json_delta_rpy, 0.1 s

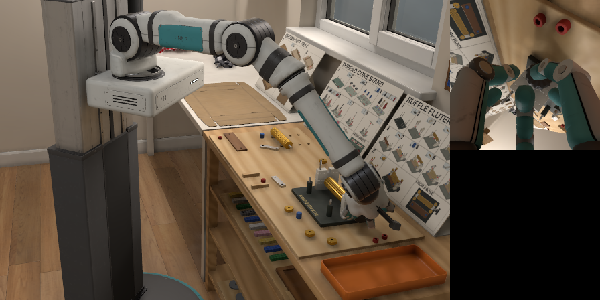R 720 48 92, 4 76 -65, -100 1 -5, 40, tips 0 -25 146, 23 -8 147, 24 33 147, 11 -15 109, -39 -13 147. Base. Camera 838 -1255 792, -35 85 -40, 92 39 3

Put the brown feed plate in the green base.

{"arm": {"grip": 0.25}}
